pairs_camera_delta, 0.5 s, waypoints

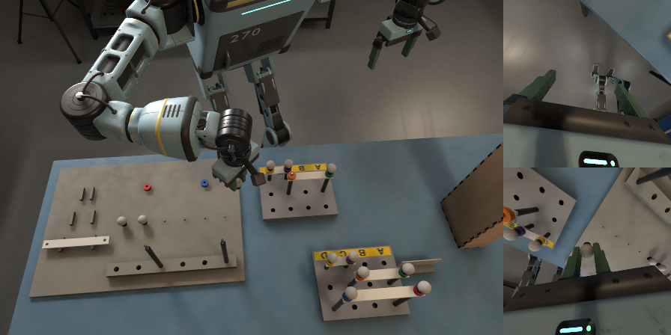R -36 36 885, -1 52 86, -65 65 -40, 23. L 395 -315 1013, 0 53 85, -90 37 -23, 110. Base. Camera 923, 0 -53 -85

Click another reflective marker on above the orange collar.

R: position x=+117 y=-37 z=-9 rotation rx=+0.0 ry=+0.2 rz=-1.0 grip=-23 | L: position x=+0 y=+0 z=+0 | base forward=+0 left=+0 turn_left=+0.0
